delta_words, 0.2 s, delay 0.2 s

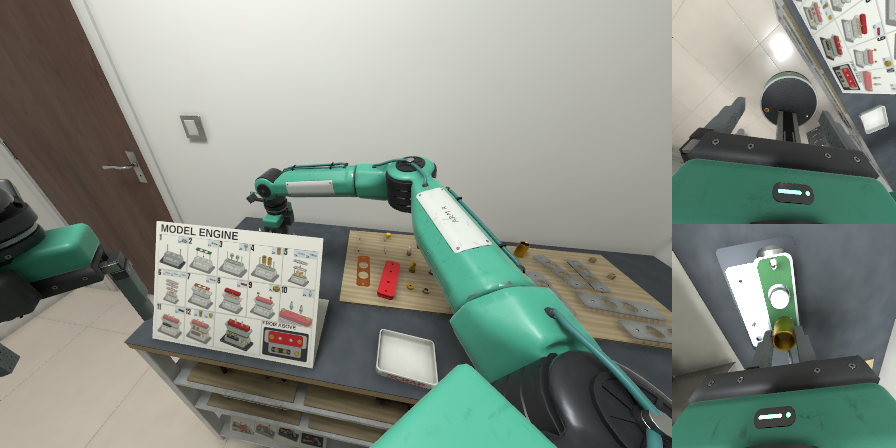R -175 458 603, 2 100 8, 22 -8 97, 31. L -293 245 147, 0 100 0, 85 0 53, 110. Base. Head -32 33. Camera 563, 0 55 84, 100 0 0

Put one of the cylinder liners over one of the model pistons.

R down 1 near 1 tipnear 2 tipleft 1 close 31 L right 0 tipaway 0 B500500500
